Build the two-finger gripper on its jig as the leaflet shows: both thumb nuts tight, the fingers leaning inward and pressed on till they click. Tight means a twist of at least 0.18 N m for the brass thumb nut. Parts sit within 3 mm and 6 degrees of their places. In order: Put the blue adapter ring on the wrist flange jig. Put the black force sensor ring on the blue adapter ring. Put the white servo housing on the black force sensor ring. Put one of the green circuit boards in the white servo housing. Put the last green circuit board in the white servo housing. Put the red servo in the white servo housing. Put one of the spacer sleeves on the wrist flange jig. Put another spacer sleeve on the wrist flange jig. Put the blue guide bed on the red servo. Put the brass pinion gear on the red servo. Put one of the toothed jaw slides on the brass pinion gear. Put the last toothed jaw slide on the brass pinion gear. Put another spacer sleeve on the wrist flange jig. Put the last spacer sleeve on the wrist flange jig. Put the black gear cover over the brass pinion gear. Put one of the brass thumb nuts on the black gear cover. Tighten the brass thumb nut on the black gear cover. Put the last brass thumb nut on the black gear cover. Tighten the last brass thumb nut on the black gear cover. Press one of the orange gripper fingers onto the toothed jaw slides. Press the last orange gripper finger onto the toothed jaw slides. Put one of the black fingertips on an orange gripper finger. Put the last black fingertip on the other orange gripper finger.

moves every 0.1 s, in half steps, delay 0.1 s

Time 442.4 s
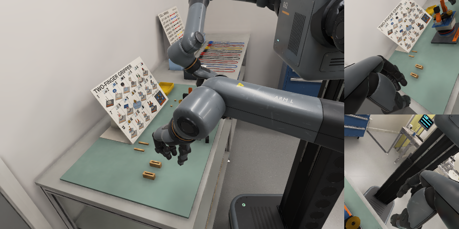C533 R528608444502600501600498501022t517519624i526572625m506544575r487540567e536516510 L493600352499600501564501423019t516471623i525435625m506435624r487460567e589549296

R491552464499434502500
R493556472500434500500
R496560480502436501500e483536430
R498564486501436503500e489532435
R497566488499436502500e495534442
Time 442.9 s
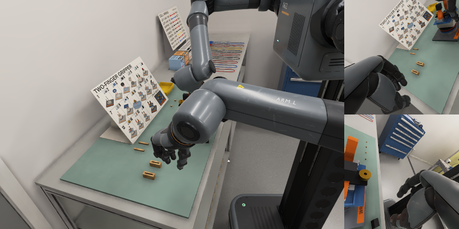C533 R526625435502600502576497565022t517519624i526572625m506544575r487540567e527529484 L493600349500600500565500424019t516471623i525435625m506435624r487460567e590548296

R499566493500440500500e498538448
R500566496502446501500e501534452
R500558500501458503500
R500546500499470502500
R499526502499484502500
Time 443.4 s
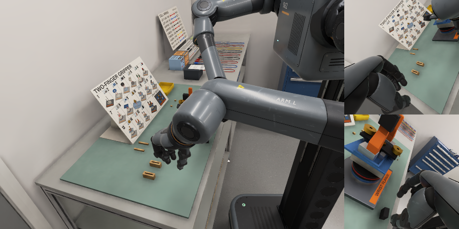C533 R525640434501600504542496591022t517519624i526572625m506544575r487540567e528536474 L493600349500600500565500424019t516471623i525435625m506435624r487460567e590548296

R500508500
hold
hold
R501518503
R501536503500502500500
